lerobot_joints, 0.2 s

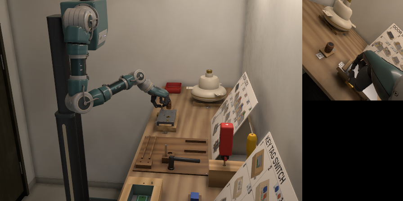R joints -3 14 -47 113 -16 -62 36, 385 66 56, 13 7 -99, 94 30 14, 0, tips 18 36 106, 19 54 109, 6 45 63, -10 43 55, -22 42 51. Torso joints 890. Base. Camera 578 -1538 693, -15 93 -35, 99 15 -2
{"j1.pos": -2.7, "j2.pos": 14.0, "j3.pos": -47.1, "j4.pos": 113.5, "j5.pos": -16.3, "j6.pos": -62.2, "j7.pos": 36.4, "grip.pos": 0, "thumb_x.pos": 18.3, "thumb_y.pos": 35.6, "thumb_z.pos": 106.5, "index_x.pos": 19.5, "index_y.pos": 53.7, "index_z.pos": 109.0, "middle_x.pos": 6.4, "middle_y.pos": 44.6, "middle_z.pos": 62.5, "ring_x.pos": -10.2, "ring_y.pos": 42.8, "ring_z.pos": 55.4, "little_x.pos": -22.0, "little_y.pos": 42.2, "little_z.pos": 50.5, "t1.pos": 890.1, "forward.pos": 0.0, "left.pos": 0.0, "turn_left.pos": 0.0}

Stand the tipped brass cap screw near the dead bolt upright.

{"j1.pos": -2.4, "j2.pos": 14.0, "j3.pos": -47.0, "j4.pos": 113.0, "j5.pos": -16.0, "j6.pos": -62.0, "j7.pos": 36.3, "grip.pos": 0, "thumb_x.pos": 19.0, "thumb_y.pos": 41.3, "thumb_z.pos": 103.6, "index_x.pos": 19.9, "index_y.pos": 49.2, "index_z.pos": 105.3, "middle_x.pos": 6.4, "middle_y.pos": 44.1, "middle_z.pos": 62.7, "ring_x.pos": -10.6, "ring_y.pos": 42.2, "ring_z.pos": 56.0, "little_x.pos": -21.6, "little_y.pos": 42.2, "little_z.pos": 50.4, "t1.pos": 890.1, "forward.pos": 0.0, "left.pos": 0.0, "turn_left.pos": 0.0}
